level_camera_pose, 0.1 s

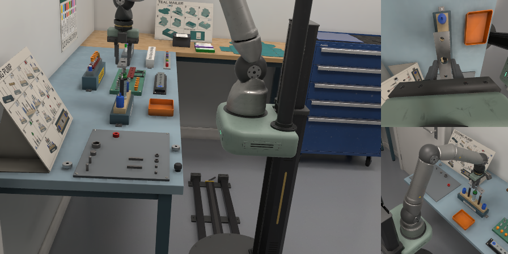R -224 395 1606, 0 100 1, 100 0 4, 32. Base. Camera 598, 3 37 93, 100 -7 0
R444599652500600501600500504032 B500500500

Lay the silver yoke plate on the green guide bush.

R444600652500600501600500504000
